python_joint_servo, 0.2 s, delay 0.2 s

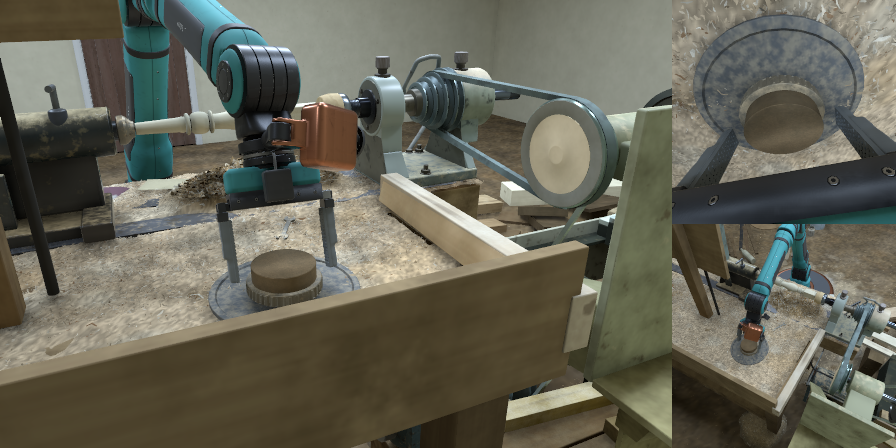R joints -9 24 82 -6 53 15, 959 117 36, 36 -3 -93, 7 100 0, 110. Camera 1513 -37 326, -86 35 -38, 38 92 -2
arm.servo_j([-0.149, 0.423, 1.437, -0.101, 0.920, 0.268])
arm.gripper.move(0.110)

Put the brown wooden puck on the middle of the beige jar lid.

arm.servo_j([-0.154, 0.377, 1.444, -0.100, 0.958, 0.270])
